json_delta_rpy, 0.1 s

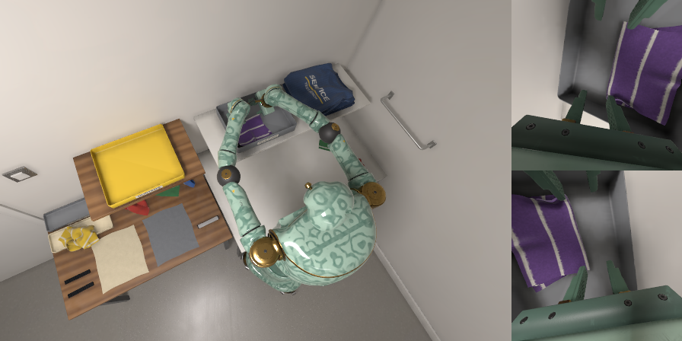R 673 -73 1235, 42 11 -90, 90 1 43, 36. L 672 53 1235, 42 -10 -90, -91 0 -42, 36. Base. Camera -13 382 2344, 32 -24 -92, -46 -89 7

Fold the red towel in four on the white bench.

{"right": {"position": {"x": -6.3, "y": -3.1, "z": 7.7}, "rotation": {"roll": -0.1, "pitch": 0.9, "yaw": 0.0}}, "left": {"position": {"x": -5.6, "y": 2.6, "z": 7.6}, "rotation": {"roll": 0.2, "pitch": 1.2, "yaw": 0.0}}}
